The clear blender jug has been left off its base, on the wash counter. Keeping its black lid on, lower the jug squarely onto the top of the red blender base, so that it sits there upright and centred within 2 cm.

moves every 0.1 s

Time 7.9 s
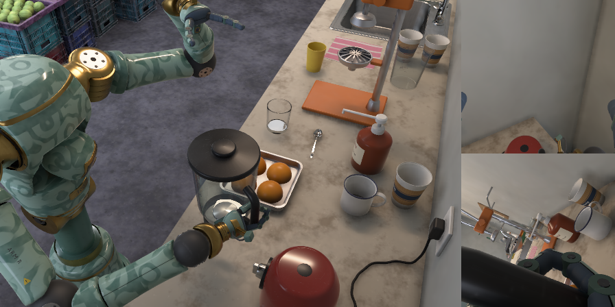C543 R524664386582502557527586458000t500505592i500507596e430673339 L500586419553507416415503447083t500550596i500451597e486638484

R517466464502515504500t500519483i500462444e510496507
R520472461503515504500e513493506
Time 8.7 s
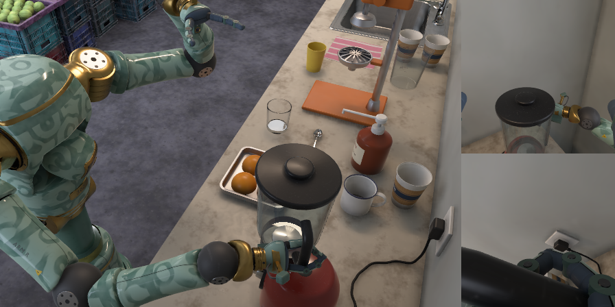C543 R544649350599504513503587450000t500505592i500507596e441665344 L500586419553507416416503447083t500550596i500451597e486638484

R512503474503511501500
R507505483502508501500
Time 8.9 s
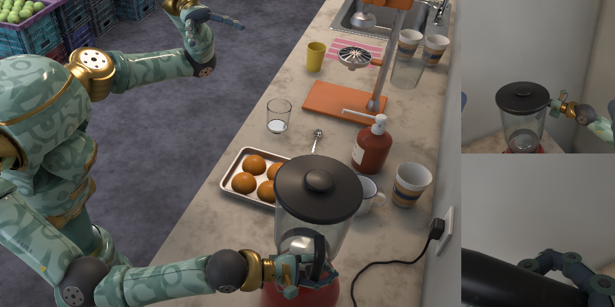C543 R549650341600505502497587451000t500505592i500507596e444663345 L500586419553507416416503447083t500550596i500451597e486638484

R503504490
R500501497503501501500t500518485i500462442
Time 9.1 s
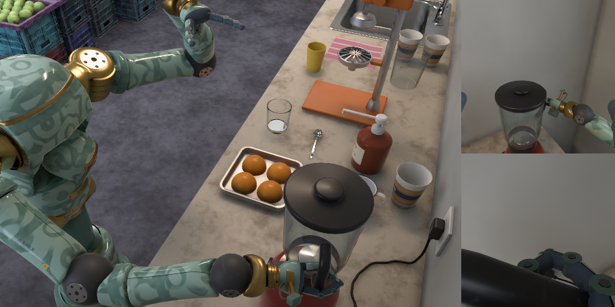C543 R550652339600505499495587450000t500505592i500507596e444663346 L500586419553507416416503447083t500550596i500451597e486638484

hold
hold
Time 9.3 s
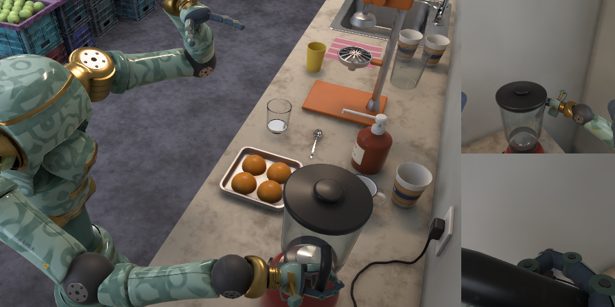C543 R550652339600505498495587450000t500505592i500507596e445662346 L500586419553507416416503447083t500550596i500451597e486638484

R497497500503500500500
R496499500503500499500
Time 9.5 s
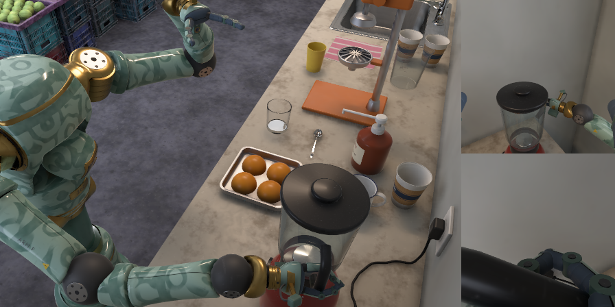C543 R550652339600505499495587450000t500505592i500507596e445662346 L500586419553507416416503447083t500550596i500451597e486638484

R495501500
R495504501t500518486
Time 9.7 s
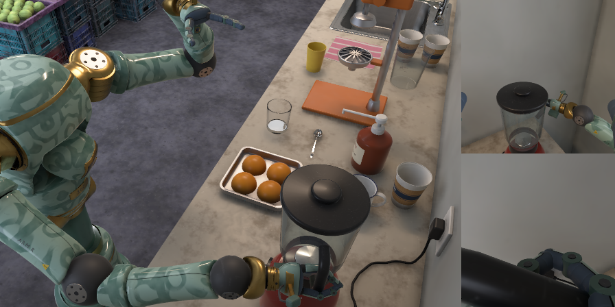C543 R549652339600504498496587451000t500505592i500507596e444663346 L500586419553507416416503447083t500550596i500451597e486638484

R495505501503500500500
R495504501
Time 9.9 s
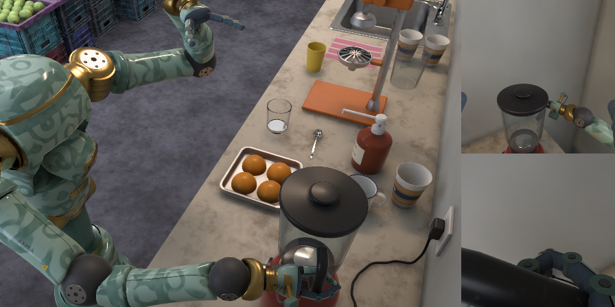C543 R549654339600504498496587451000t500505592i500507596e443664346 L500586419553507416416503447083t500550596i500451597e486638484

R496503501
R497503500
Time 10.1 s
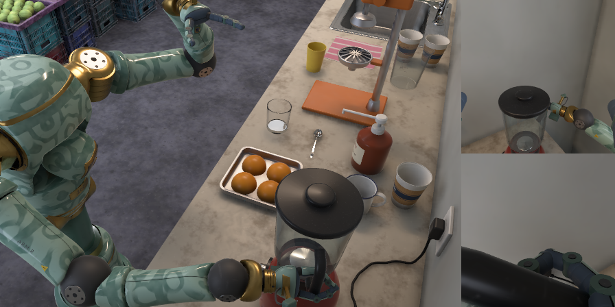C543 R549655339600504498496587451000t500505592i500507596e443665346 L500586419553507416415503447083t500550596i500451597e486638484

R497503500t500517487i500463441
R497503500498500500500t500509494i500466470
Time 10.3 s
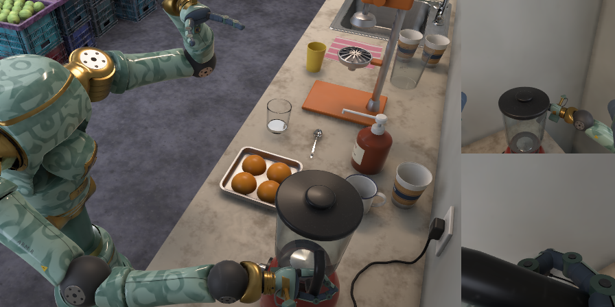C543 R549656339600504499496587451000t500505592i500507596e443665346 L500586419553507416416503447083t500550596i500451597e486638484

R498502500496500500500t500501500i500487494
R498502500495500500500t500498500i500502500
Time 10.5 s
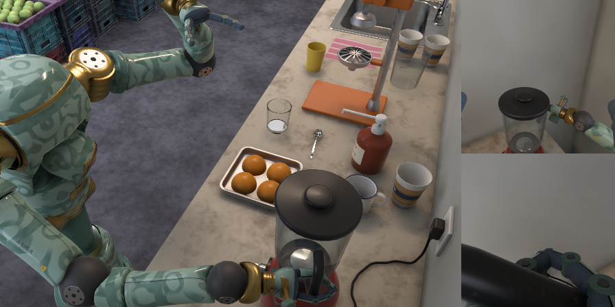C543 R548657340600503498497585447000t500502594i500507596e443665346 L500586419553507416416503447083t500550596i500451597e486638484

R498501500494500500500t500498500i500505500
R498501499492500501500t500487500i500511499
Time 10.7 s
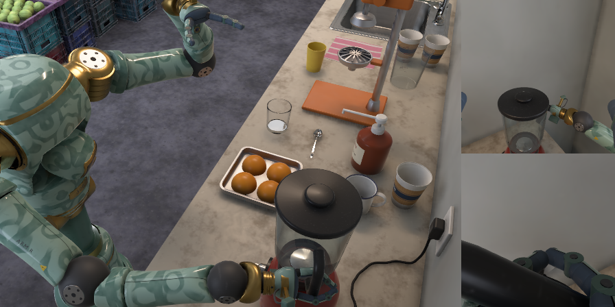C543 R548657340600503498497582443000t500501594i500510597e443665346 L500586419553507416416503447083t500550596i500451597e486638484

R498501499489500500500t500471502i500519500
R498500499489500500500t500468500i500515500
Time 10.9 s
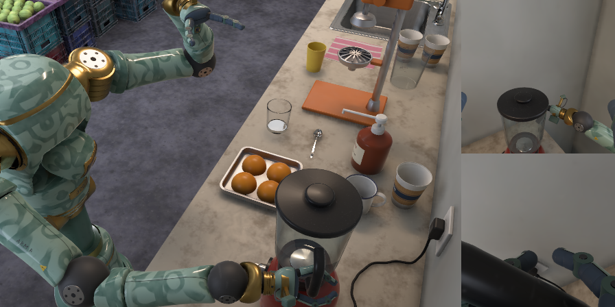C543 R549657340600503498496577436017t500489595i500517596e443665345 L500586419553507416415503447083t500550596i500451597e486638484

R498499499489499500500t500481500
R497499500490499500500t500496501i500503500
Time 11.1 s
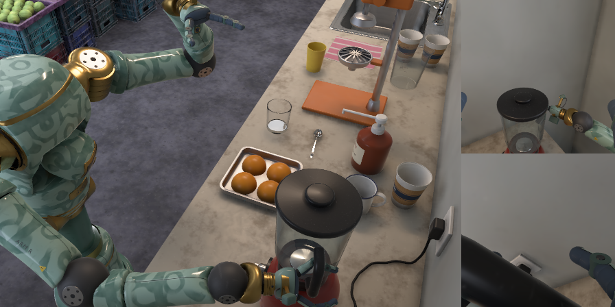C543 R549657339600503498496573432041t500473595i500525597e442664344 L500586419553507416415503447083t500550596i500451597e486638484

R497499500492500500500
R498498500495500500500t500503501
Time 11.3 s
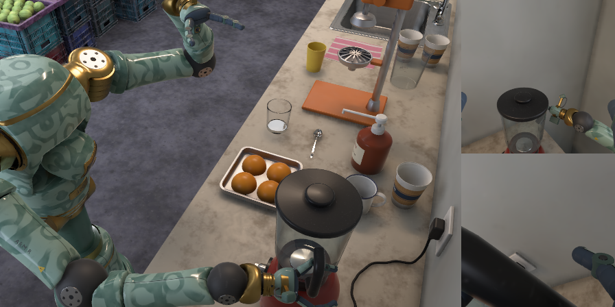C543 R548657339600503498496568427044t500471596i500526597e442664344 L500586419553507416415503447083t500550596i500451597e486638484

hold
R498499500499500500500
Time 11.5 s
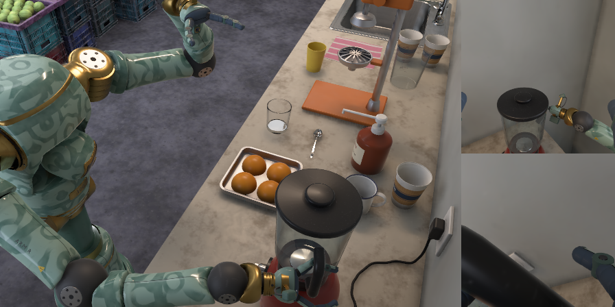C543 R548657339600503498496566425042t500473596i500526597e442664344 L500586419553507416416503447083t500550596i500451597e486638484

hold
hold
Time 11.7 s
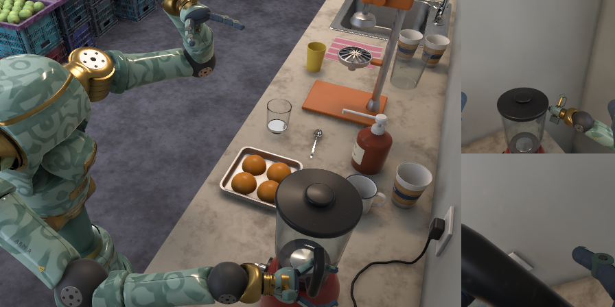C543 R548657339600504498496565424042t500473596i500526597e442664344 L500586419553507416416503447083t500550596i500451597e486638484

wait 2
R497498501
hold
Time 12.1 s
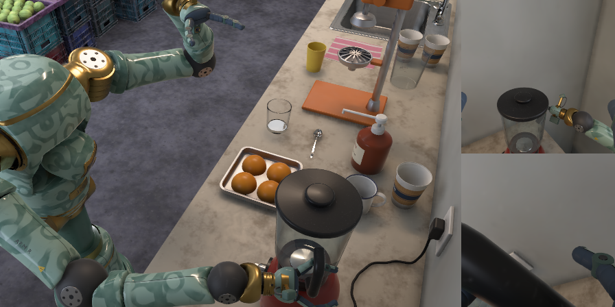C543 R548657340600504498496565424042t500473596i500526597e442664344 L500586419553507416416503447083t500550596i500451597e486638484

hold
hold
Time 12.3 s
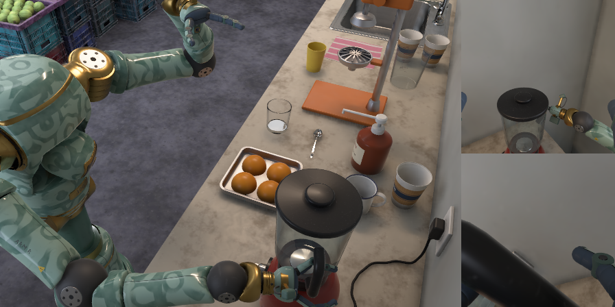C543 R548657340600504498496565424042t500473596i500526597e442664344 L500586419553507416416503447083t500550596i500451597e486638484

R491499500
R482499499
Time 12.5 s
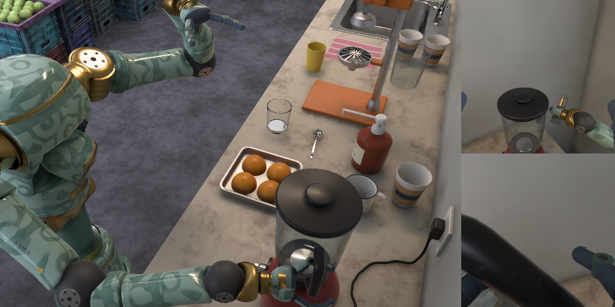C543 R546657340600504498496565424042t500473596i500526597e441665344 L500586419553507416416503447083t500550596i500451597e486638484

R474499498
R469499497
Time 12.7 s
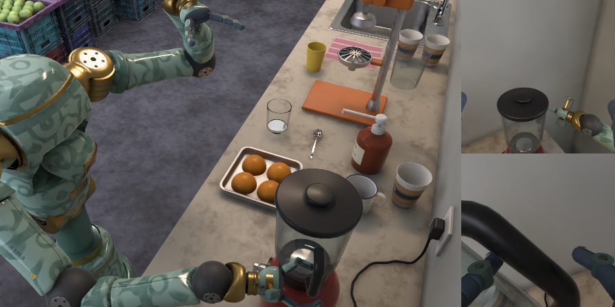C543 R540657339600504498496565424042t500473596i500526597e437669343 L500586419553507416415503447083t500550596i500451597e486638484

R463498495
R459497493
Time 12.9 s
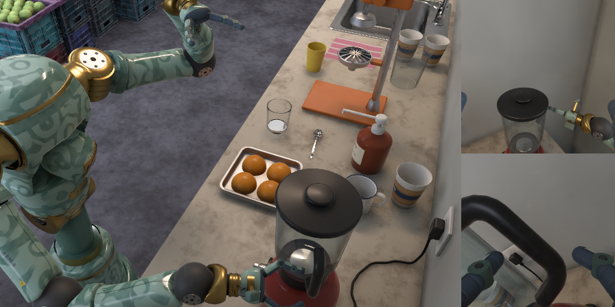C543 R532657338600504498496565424042t500473596i500526597e431674341 L500586419553507416415503447083t500550596i500451597e486638484

R461496491
R466495490
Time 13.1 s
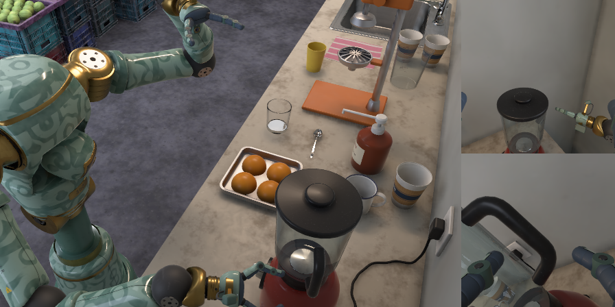C543 R526656337600504498496565424042t500473596i500526597e423677338 L500586419553507416415503447083t500550596i500451597e486638484

R474495491
R481495492
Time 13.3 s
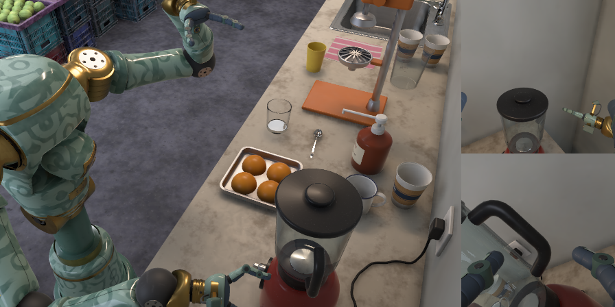C543 R519655335600504498496565424042t500473596i500526597e418678336 L500586419553507416415503447083t500550596i500451597e486638484

R489497496
hold
